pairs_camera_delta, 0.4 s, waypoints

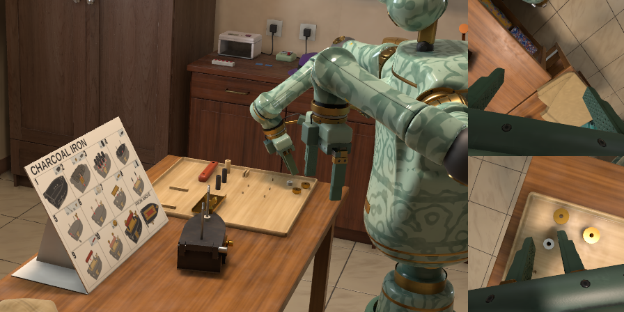R 172 36 2318, 39 83 40, 22 34 -91, 32. L 165 47 1449, -6 94 34, 29 34 -89, 110. Base. Camera 1635, 6 -94 -33

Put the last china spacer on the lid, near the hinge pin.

R: position x=-4 y=+35 z=+13 rotation rx=+0.3 ry=-0.5 rz=+0.1 | L: position x=+0 y=+0 z=+0 | base forward=+0 left=+0 turn_left=+0.0
